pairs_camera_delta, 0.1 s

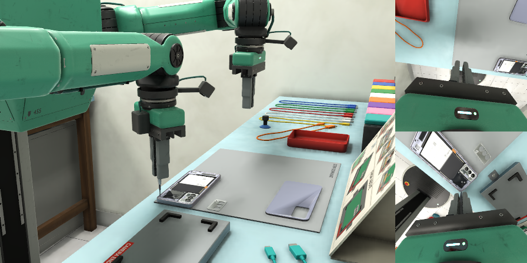R -68 70 794, 1 96 26, 52 22 -83, 8. L 120 -68 1037, -1 96 27, -40 24 -88, 8. Base. Camera 337, 0 -97 -26

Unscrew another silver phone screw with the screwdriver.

R: position x=-1 y=+6 z=+2 rotation rx=-0.1 ry=-12.4 rz=-3.0 grip=-8 | L: position x=+0 y=+1 z=+0 grip=+1 | base forward=+0 left=+0 turn_left=+0.0
